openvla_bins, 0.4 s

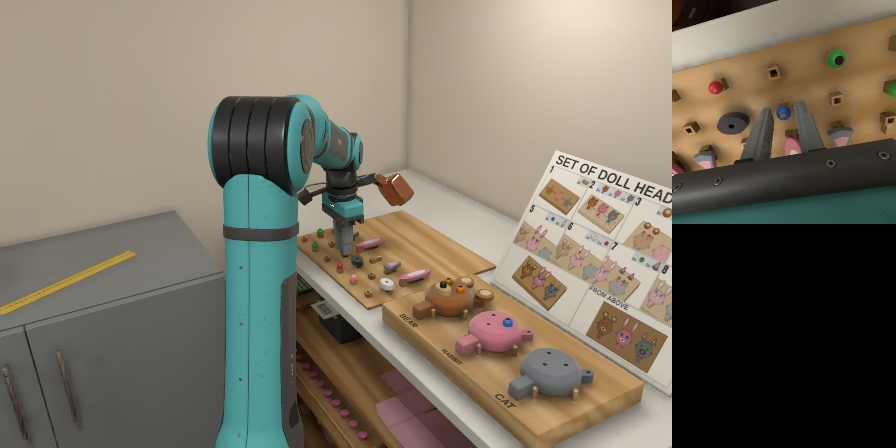R 17 51 1417, 3 91 41, -48 -35 81, 26. Base. Camera 666, -3 -91 -41

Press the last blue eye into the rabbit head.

128 127 128 128 128 128 43 128 128 128
